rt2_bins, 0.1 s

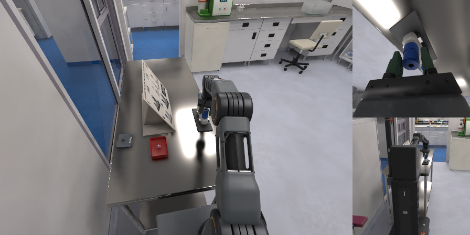R 633 -122 116, 0 -1 -100, 42 91 -1, 41. Base. Head -10 45. Camera 20 152 720, 70 -12 -71, -17 -99 0

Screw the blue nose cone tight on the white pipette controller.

0 128 128 128 128 128 128 163 128 128 128 128 128
